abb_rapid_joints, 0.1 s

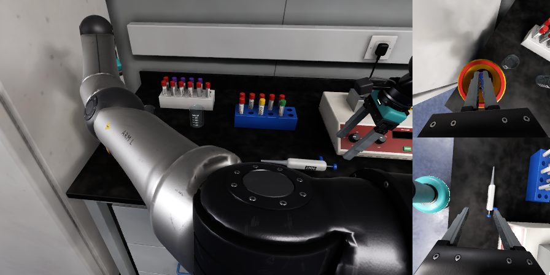R joints 53 31 -41 108 69 -103 146, 421 -62 947, 13 32 -94, 99 0 13, 59. L joints 72 48 -29 37 -143 81 14, 532 575 976, 34 27 -90, 62 -78 0, 8. Torso joints 224. Camera -86 204 1347, 77 11 -63, 13 -99 -2
T_ROB_R: MoveAbsJ [53.1,30.9,-41.3,108.0,68.6,-103.0,146.2], vmax, fine, tool0;
T_ROB_R: g_MoveTo 58.7;
T_ROB_L: MoveAbsJ [72.2,47.9,-28.5,37.0,-143.3,81.0,13.5], vmax, fine, tool0;
T_ROB_L: g_MoveTo 7.8;
Set_torso [224.3];

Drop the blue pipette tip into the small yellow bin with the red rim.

T_ROB_L: MoveAbsJ [67.2,47.7,-28.0,36.3,-141.9,76.7,15.5], vmax, fine, tool0;
T_ROB_L: g_MoveTo 0.0;
